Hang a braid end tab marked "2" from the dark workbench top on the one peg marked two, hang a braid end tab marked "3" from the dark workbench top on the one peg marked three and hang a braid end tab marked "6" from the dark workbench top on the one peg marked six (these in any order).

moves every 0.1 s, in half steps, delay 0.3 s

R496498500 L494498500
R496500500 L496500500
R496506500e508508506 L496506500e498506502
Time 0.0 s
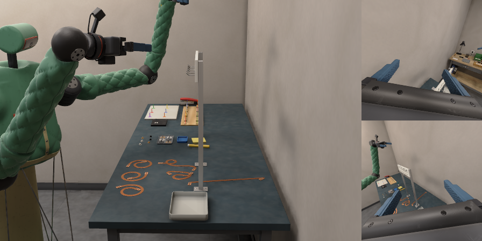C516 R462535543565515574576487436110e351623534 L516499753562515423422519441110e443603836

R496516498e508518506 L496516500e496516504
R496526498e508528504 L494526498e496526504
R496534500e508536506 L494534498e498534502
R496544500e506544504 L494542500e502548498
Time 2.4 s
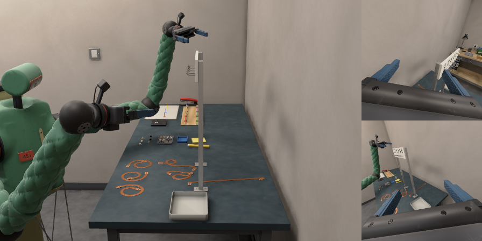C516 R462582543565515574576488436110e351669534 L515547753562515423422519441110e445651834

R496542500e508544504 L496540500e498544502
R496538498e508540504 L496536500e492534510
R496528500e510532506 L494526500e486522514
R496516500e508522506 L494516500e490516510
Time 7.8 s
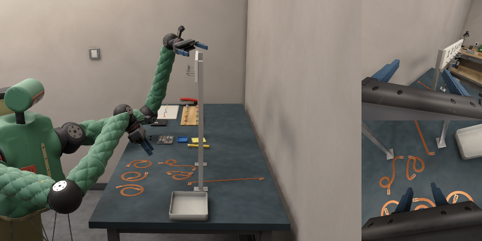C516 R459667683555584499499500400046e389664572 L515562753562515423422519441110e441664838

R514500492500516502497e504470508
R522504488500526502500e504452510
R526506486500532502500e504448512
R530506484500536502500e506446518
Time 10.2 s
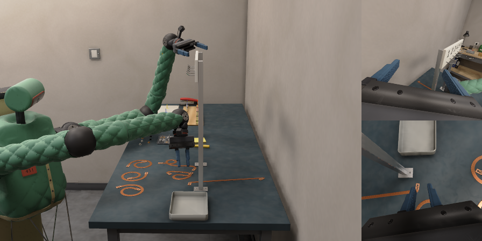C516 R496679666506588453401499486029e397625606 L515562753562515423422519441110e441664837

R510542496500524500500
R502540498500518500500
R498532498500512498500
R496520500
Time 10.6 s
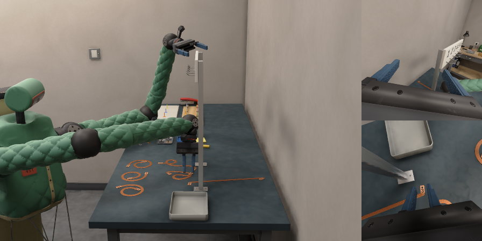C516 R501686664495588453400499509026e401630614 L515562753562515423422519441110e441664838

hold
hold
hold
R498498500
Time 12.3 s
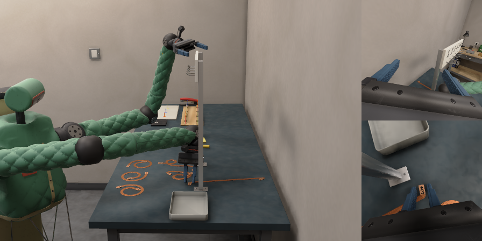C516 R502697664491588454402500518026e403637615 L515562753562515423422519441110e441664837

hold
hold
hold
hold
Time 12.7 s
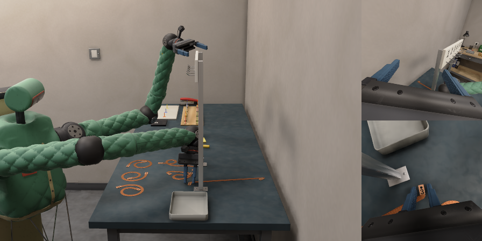C516 R502698664491588454402500518026e403638615 L515562753562515423422519441110e442664837

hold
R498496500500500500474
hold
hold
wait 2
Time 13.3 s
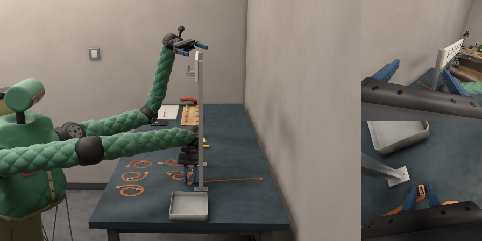C516 R501698664491588454402500518026e403637615 L515562753562515423422519441110e442664837

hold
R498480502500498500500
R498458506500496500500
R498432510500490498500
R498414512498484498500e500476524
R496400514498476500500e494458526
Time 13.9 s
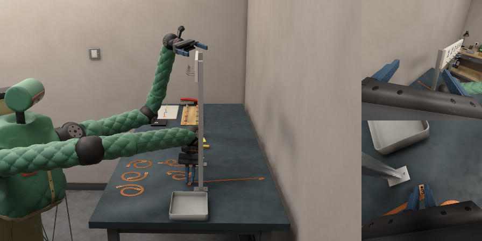C516 R502697664491588454402499518013e403637616 L515562753562515423422519441110e441664837

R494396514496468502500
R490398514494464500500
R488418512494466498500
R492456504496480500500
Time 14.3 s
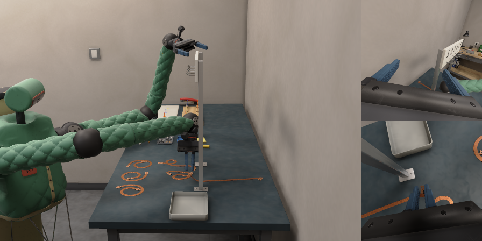C516 R502681667497588452400500506009e401628617 L515562753562515423422519441110e441664837

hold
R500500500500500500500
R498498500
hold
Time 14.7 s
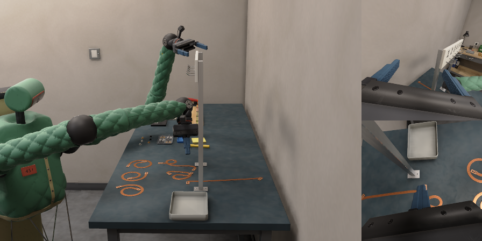C516 R500665669508586450401500485000e397617616 L515562753562515423422519441110e441664837

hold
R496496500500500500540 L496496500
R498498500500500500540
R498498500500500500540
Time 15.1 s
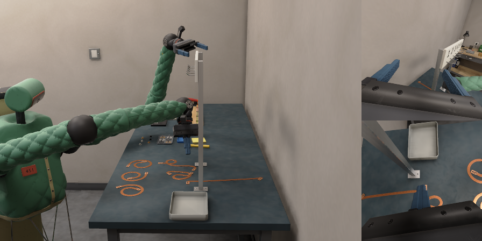C516 R501665669508586450401500484000e397617616 L516562753562515423422519441110e441664837

R496496500500500500540
R496496500
hold
hold
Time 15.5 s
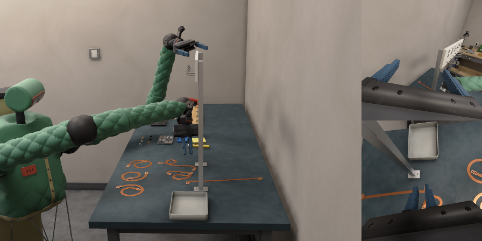C516 R501665669508586449401500484027e397617617 L516562753562515423422519441110e442664837

hold
R496510496502506500495
R494526494502512500486
R494548490504518500500 L496496498
R494562490506522500496
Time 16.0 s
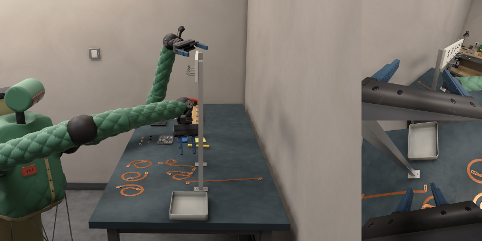C516 R501665669508586450401500485045e397617617 L516562753562515423422519441110e442664837

R494568490506520498500
R494568492504516498500
R494560496502510500500
R496552500500506500500
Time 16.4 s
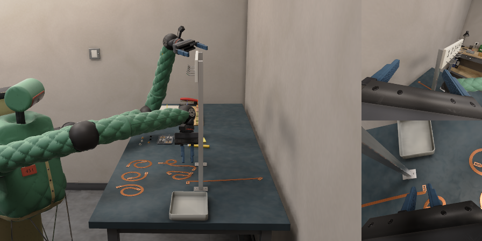C516 R500676667501588452400500498027e399623615 L516562753562515423422519441110e442664837

R496540500
R496530500
R498514500
hold
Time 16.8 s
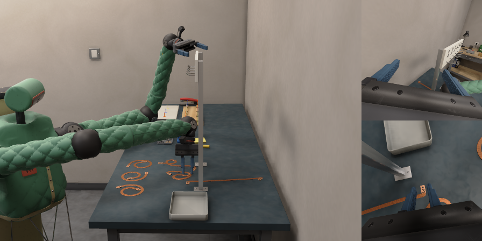C516 R500689667498588453400500505027e401630614 L515562753562515423422519441110e442664837

hold
hold
R496508498500502500500
R496518498
R498522500
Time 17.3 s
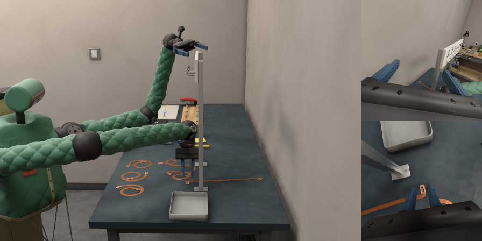C516 R500692667498588453400500505027e401632613 L515562753562515423422519441110e442664837

R498516500
R498512500
R496506500
R496502500
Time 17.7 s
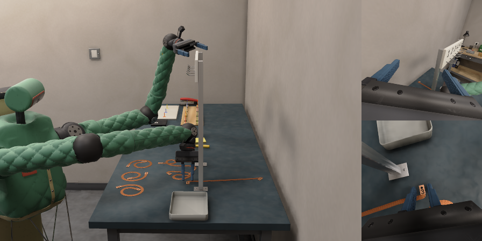C516 R500696666497588453400500506027e402634613 L516562753562515423422519441110e442664837

hold
hold
R498496500500500500473
hold
hold
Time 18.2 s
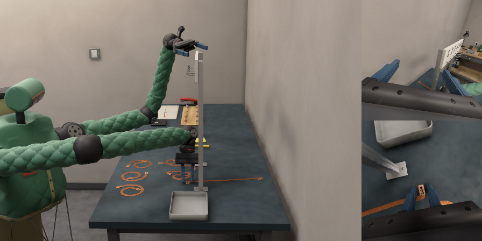C516 R500698667497588453400500506027e402635613 L515562753562515423422519441110e442664837

hold
hold
hold
hold
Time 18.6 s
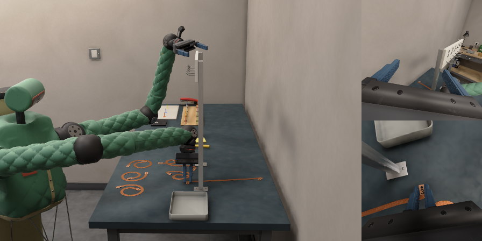C516 R500698667497588453400500506013e402635613 L516562753562515423422519441110e442664837

hold
R498480502500498500500
R498458506500496500500
R498432510500490500500
R496414512500484500500
R494394514498476500500
R490388514496470498500
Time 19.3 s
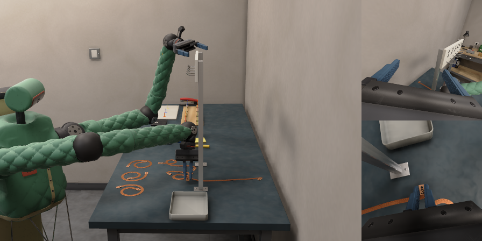C516 R500693667498588453400500504013e402633614 L516562753562515423422519441110e442664837

R488394514494464498500
R488406512492462498500
R488418512492460498500
R486424510492460498500
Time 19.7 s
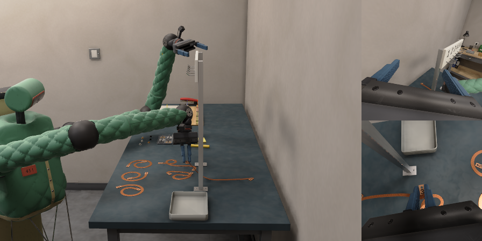C516 R499675670506587452401500488013e398622615 L515562753562515423422519441110e442664837

R486426508494462498500
R486428510494462496500
R486428510494462496500
R484428512494460494500
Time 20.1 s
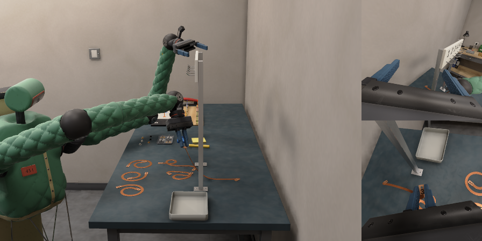C516 R497655673523584451410500457013e393610612 L516562753562515423422519441110e442664837

R484430510494462494500
R484426510494460494500
R484426512494460492500
R484426514494462490500
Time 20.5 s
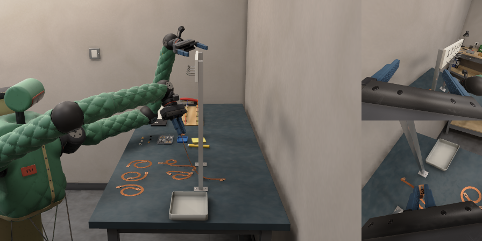C516 R494641675539581456425500434013e387602607 L515562753562515423422519441110e442664837

R484426514494464488500
R484424516492464488500
R480424514492464486500
R480422516494464482500
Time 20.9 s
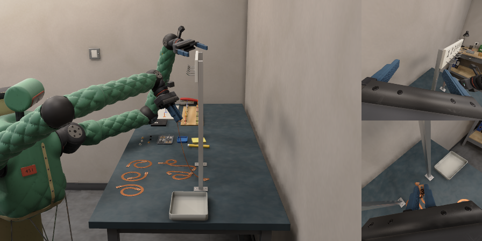C516 R492628677553577464443500418013e381595601 L515562753562515423422519441110e442664837

R478420516494464480500
R478422518494464480500
R478424518496466478500
R478422518498466478500
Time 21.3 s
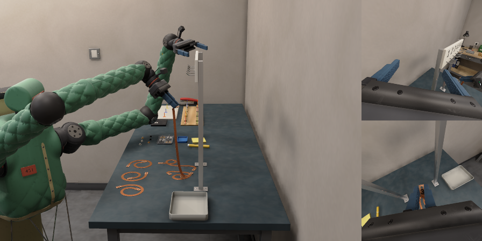C516 R489613681568569476466500406013e374590594 L515562753562515423422519441110e442664837

R478420520498466478500
R478418520500466476500
R482420520502466474500
R488416518504468474500
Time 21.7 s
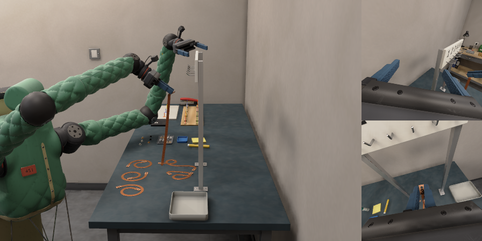C516 R484596685583556494493500400013e368588586 L515562753562515423422519441110e442664837

R498418518504472476500
R510420516504476476500
R526430510504482478500
R536438506504488482500
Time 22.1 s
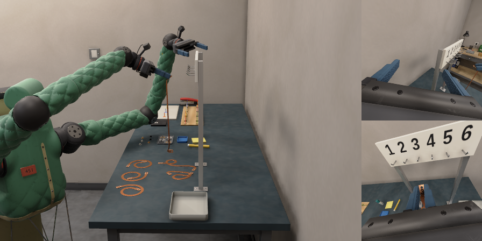C516 R482579689590541515517500401013e365590579 L515562753562515423422519441110e442664837

R536454502504494486500
R530468500504498490500
R514482500
hold
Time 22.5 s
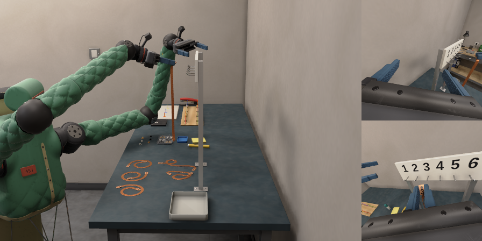C516 R488566691592528527528500404013e368593579 L516562753562515423422519441110e442665837

R496496500500500498500
hold
hold
hold
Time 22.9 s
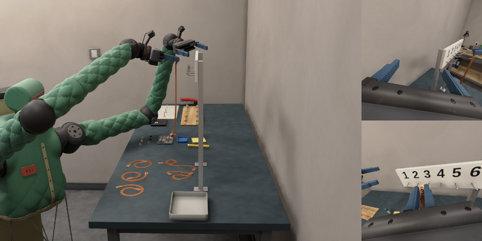C516 R491563691593525527528500404013e369594581 L515562753562515423422519441110e442664837

hold
hold
hold
hold
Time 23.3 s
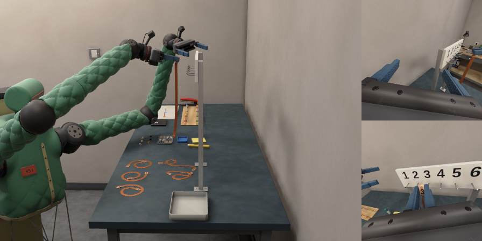C516 R492563691593524527528500404013e370594581 L516562753562515423422519441110e442665837

hold
hold
hold
hold
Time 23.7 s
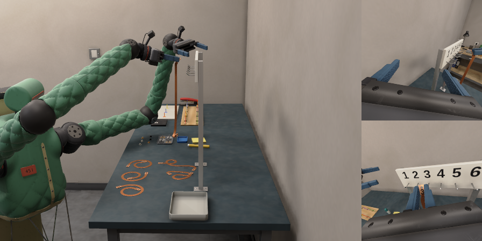C516 R492563691593524527528500404013e370594581 L515562753562515423422519441110e442665837

hold
R504506498e510504510
R514516498500502500500
R520522498
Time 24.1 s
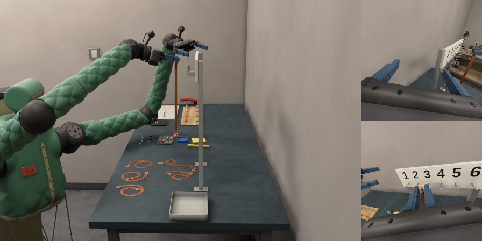C516 R492563691593524527528500404013e370594581 L515562753562515423422519441110e442665837

R520522500500504500500
R518518500
R512514500
R504508498
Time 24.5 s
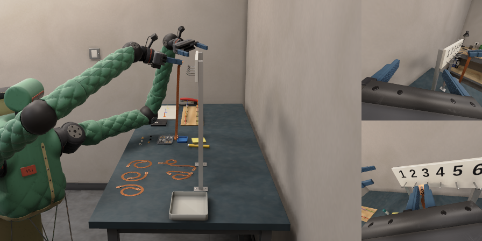C516 R495567691593524527527500404013e370594581 L515562753562515423422519441110e442665837

R498500498
hold
hold
hold
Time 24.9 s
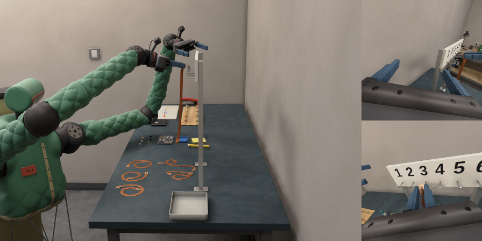C516 R498570691594524525526500403013e372596582 L516562753562515423422519441110e442664837

hold
hold
hold
R496496500
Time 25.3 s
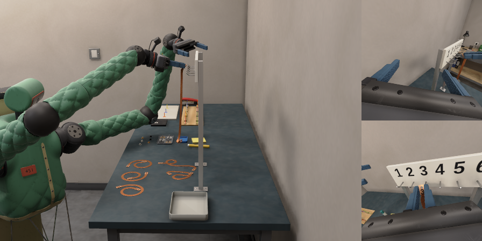C516 R498570691594524525526500403013e372596582 L515562753562515423422519441110e442665837

hold
hold
R500500500
R506504498
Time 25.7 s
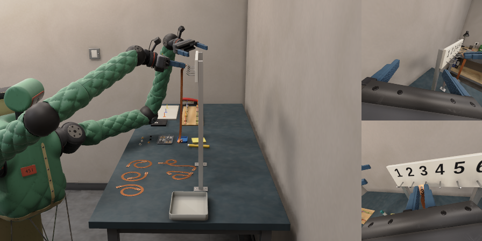C516 R498570691594524525526500403013e372596582 L515562753562515423422519441110e442664837

R508506498
R506504498
R504504500500500498500
R504504500502500496500
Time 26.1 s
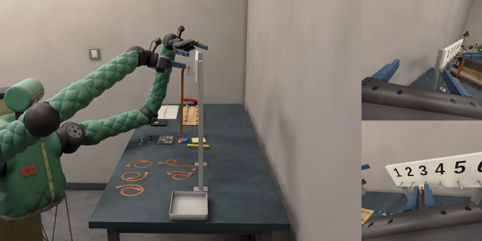C516 R499571691594524525526500403013e373597583 L515562753562515423422519441110e442664837

R504506500502502490500
R504506498504502488500
R502504498504500486500
R500500498504498488500
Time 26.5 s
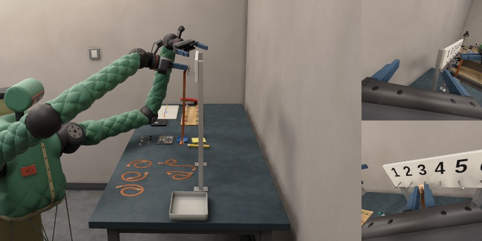C516 R501572691594523526526500404013e374598583 L515562753562515423422519441110e442664837

R498498500502500488500
R498498500502500488500
R498500500504500486500
R498500500504500486500
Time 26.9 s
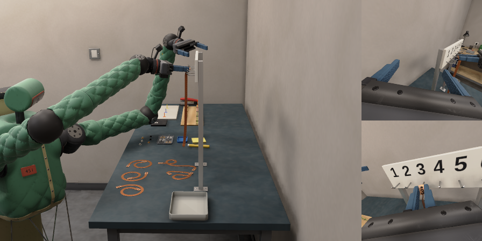C516 R502574691596514526526500403013e375602581 L516562753562515423422519441110e442664837

R498498500504500486500e518528502
R498496500504500484500
R498498500504500484500
R500498500504500486500
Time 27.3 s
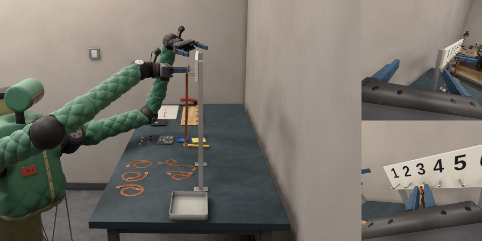C516 R503575691597504526526500403013e377607579 L516562753562515423422519441110e442664837

R502498500504500486500
R500496498504500484500
R502496498504500484500
R502496498504500486500
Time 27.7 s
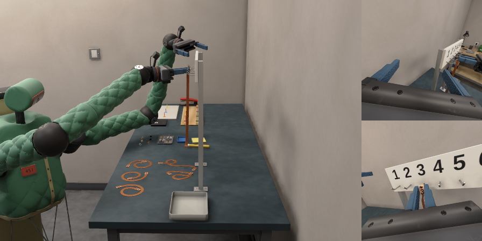C516 R503575691596493526526500403013e380613578 L516562753562515423422519441110e442665837

R502496500502500492500
Re508508508
hold
hold
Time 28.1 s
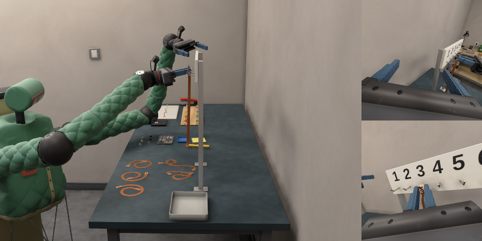C516 R504575691595483525526500403013e383622577 L516562753562515423422519441110e442665837

hold
hold
hold
hold
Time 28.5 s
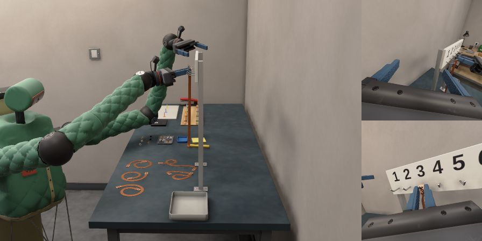C516 R504575691595483525526500403013e383622577 L515562753562515423422519441110e442665837

hold
hold
hold
R496496500500500500511
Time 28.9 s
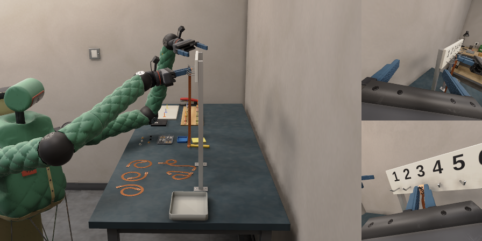C516 R505575691595483525526500403013e383622577 L516562753562515423422519441110e442665837

hold
hold
hold
hold
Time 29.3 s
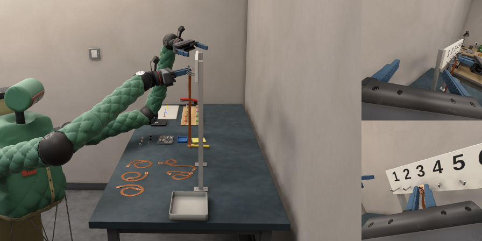C516 R505575691595483525526500403023e383622577 L516562753562515423422519441110e442665837

hold
hold
hold
hold
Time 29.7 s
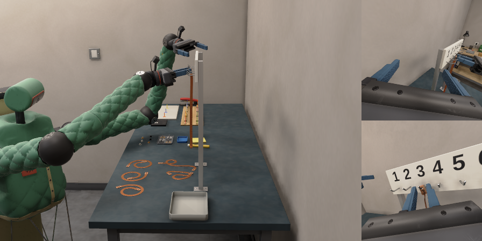C516 R505575691595483525526500403024e383622578 L515562753562515423422519441110e442665837

hold
hold
hold
hold
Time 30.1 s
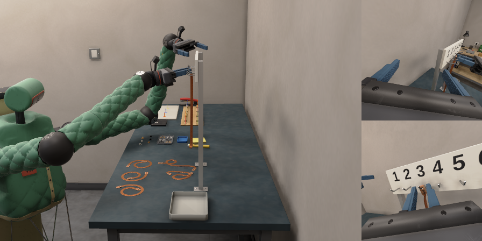C516 R505575691595483525526500403024e383622578 L515562753562515423422519441110e442665837

hold
hold
hold
hold
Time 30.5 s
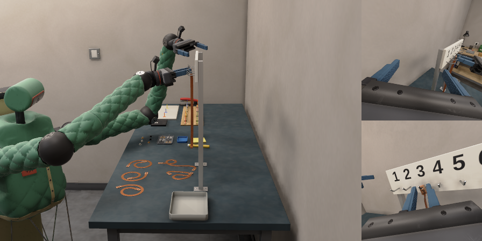C516 R505575691595483525526500403024e383622578 L515562753562515423422519441110e442665837

hold
hold
hold
hold
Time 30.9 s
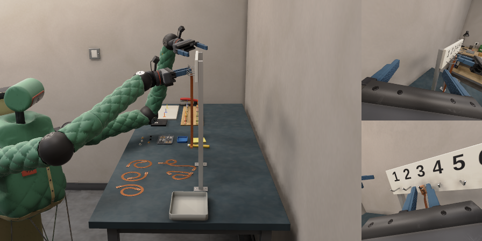C516 R505575691595483525526500403024e383622578 L515562753562515423422519441110e442665837

R476502494498500504500
R454508488496500512503
R430518482496504520500e462458472
R422532480494508528500
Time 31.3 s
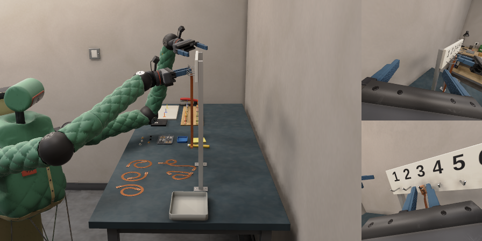C516 R504575691595483525526500403024e383622578 L516562753562515423422519441110e442665837

R430550484494516532500
R446566490494522532500e482462504
R466578496496526530500e500472522
R478580498496528528500e512480532
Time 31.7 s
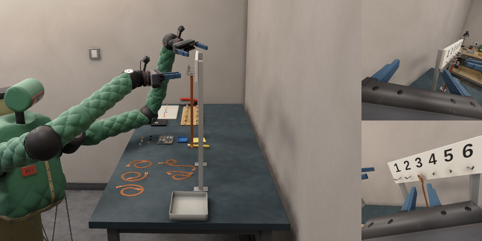C516 R491580687598499522522500402027e375614571 L515562753562515423422519441110e442665837

R486582500498530528500e522488542
R488584502500532526500e530492550
R492584504502532526500e536500554
R492582504504532524500e538506554
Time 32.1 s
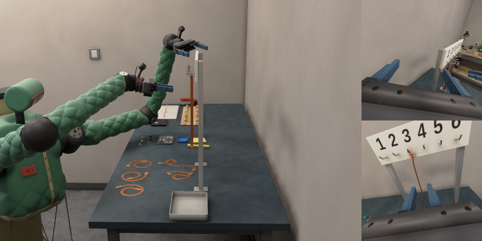C516 R485597686598519504504500400027e373607572 L516562753562515423422519441110e442665837

R492584504504532524500
R492582504506530524500
R492584504508530524500
R492584504508530524500
